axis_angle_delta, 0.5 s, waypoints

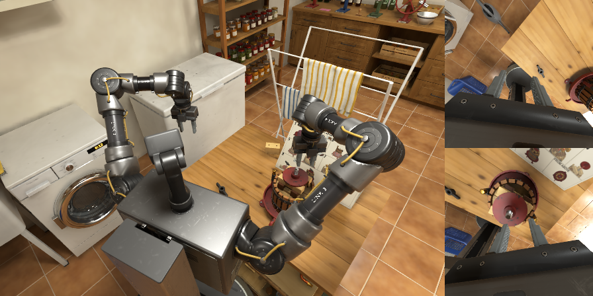R 471 -268 1102, 0 -1 -100, 45 -89 1, 41. L 469 272 1101, 0 0 -100, 24 -97 0, 52. Base. Camera -258 -329 1825, 63 37 -68, 45 -89 -6

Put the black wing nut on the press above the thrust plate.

right position: -0.1 -0.2 0.0; rotation: 0.62 -0.77 -0.13 0.1
left position: 0.0 -0.1 0.1; rotation: 0.98 -0.12 -0.15 0.1
base: 0.0 0.0 9.7
